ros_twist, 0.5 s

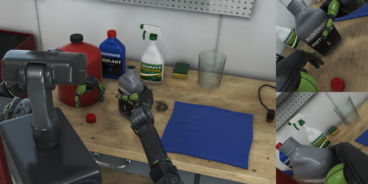R 452 377 1019, -16 96 -21, 99 16 -2, 96, tips 15 -12 123, 21 106 124, 4 106 125, -12 107 122, -28 103 103. L 301 429 991, 0 1 -100, -100 -1 0, 77, tips 15 -1 124, 24 -92 125, 7 -92 125, -10 -40 66, -22 -39 59. Camera -150 -725 1835, 42 73 -55, 87 -49 2

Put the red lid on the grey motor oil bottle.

right_twist: {linear: {x: 0.000, y: 0.000, z: -0.001}, angular: {x: 0.00, y: 0.00, z: 0.00}}
right_gripper: {position: 0.066}
right_thumb: {thumb_x: 0.000, thumb_y: 0.040, thumb_z: 0.002}
right_index: {index_x: 0.000, index_y: -0.041, index_z: 0.001}
right_middle: {middle_x: 0.000, middle_y: -0.036, middle_z: 0.000}
right_ring: {ring_x: 0.000, ring_y: -0.032, ring_z: 0.000}
right_little: {little_x: 0.001, little_y: -0.035, little_z: 0.015}
left_twist: {linear: {x: -0.002, y: 0.000, z: -0.105}, angular: {x: 0.00, y: 0.00, z: 0.00}}
left_gripper: {position: 0.061}
left_thumb: {thumb_x: 0.000, thumb_y: -0.017, thumb_z: 0.000}
left_index: {index_x: 0.000, index_y: 0.015, index_z: -0.001}
left_middle: {middle_x: 0.000, middle_y: 0.016, middle_z: 0.000}
left_ring: {ring_x: 0.000, ring_y: 0.000, ring_z: 0.000}
left_little: {little_x: 0.000, little_y: 0.000, little_z: 0.000}
